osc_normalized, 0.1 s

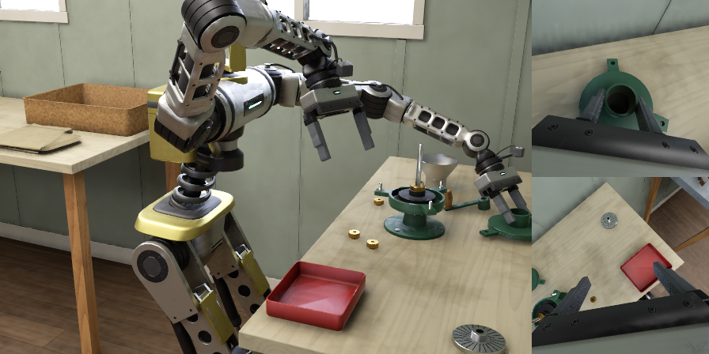R 366 -152 1092, 44 -25 -86, -50 -87 0, 110. L 703 264 844, 57 -41 -71, -57 -82 1, 51. Base. Camera 637 -1287 1425, -34 88 -32, 93 36 0

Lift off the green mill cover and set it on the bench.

[0.000, 0.000, 0.000, 0.000, 0.000, 0.000, -1.00, -0.002, 0.001, -0.016, 0.000, 0.000, 0.000, 0.28, 0.000, 0.000, 0.000]
